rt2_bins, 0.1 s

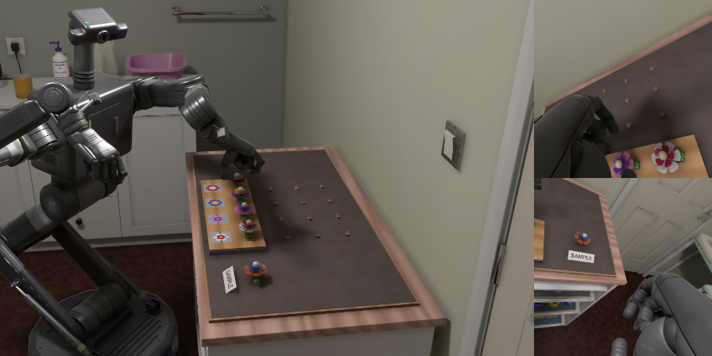R 400 -342 261, 0 0 -100, 100 0 0, 14, tips 17 27 106, 18 67 108, 6 43 74, -10 40 66, -21 39 60. L 601 -59 202, 0 0 -100, -59 -81 0, 28, tips 16 -17 107, 16 -77 108, 6 -43 74, -10 -40 66, -21 -39 60. Base. Camera 1296 -1310 893, -40 81 -43, 89 45 2

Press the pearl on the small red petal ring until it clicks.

0 128 128 128 128 128 128 219 128 128 128 128 128 128 128 128 128 128 128 128 128 128 128 127 128 128 128 128 128 180 128 128 128 128 128 128 128 128 128 128 128 128 128 128 128 128 128 128
